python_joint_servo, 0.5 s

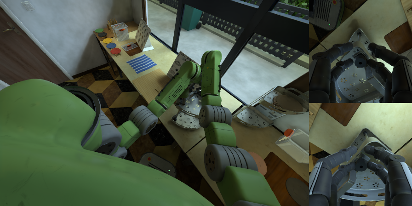R joints -18 48 19 42 126 139 -137, 650 -19 319, 0 -1 -100, 20 -98 1, 12, tips 18 -13 146, 18 14 146, -18 20 147, -18 -18 146. L joints -19 -7 86 32 121 147 -18, 508 56 320, -1 0 -100, 92 39 -1, 27, tips 18 22 147, 18 -22 147, -18 -22 147, -18 22 147. Torso joints 828. Base. Camera 97 32 900, 47 24 -85, 45 -89 0
right.servo_j([-0.307, 0.833, 0.329, 0.739, 2.200, 2.433, -2.398])
right.gripper.move(0.012)
right.move_thumb(0.018, -0.013, 0.146)
right.move_index(0.018, 0.014, 0.146)
right.move_middle(-0.018, 0.020, 0.147)
right.move_ring(-0.018, -0.018, 0.146)
left.servo_j([-0.323, -0.118, 1.507, 0.566, 2.106, 2.565, -0.314])
left.gripper.move(0.027)
left.move_thumb(0.018, 0.022, 0.147)
left.move_index(0.018, -0.022, 0.147)
left.move_middle(-0.018, -0.022, 0.147)
left.move_ring(-0.018, 0.022, 0.147)
torso.move(0.828)
base.move(0.000, 0.000, 0.000)

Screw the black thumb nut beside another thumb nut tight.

right.servo_j([-0.281, 0.823, 0.265, 0.868, 2.102, 2.563, -1.477])
right.gripper.move(0.000)
right.move_thumb(0.018, -0.009, 0.144)
right.move_index(0.018, 0.008, 0.143)
right.move_middle(-0.018, 0.008, 0.142)
right.move_ring(-0.018, -0.006, 0.142)
left.servo_j([-0.362, -0.135, 1.461, 0.676, 2.026, 2.665, 0.721])
left.move_thumb(0.018, 0.020, 0.147)
left.move_index(0.018, -0.020, 0.147)
left.move_middle(-0.018, -0.020, 0.146)
left.move_ring(-0.018, 0.020, 0.147)
torso.move(0.825)
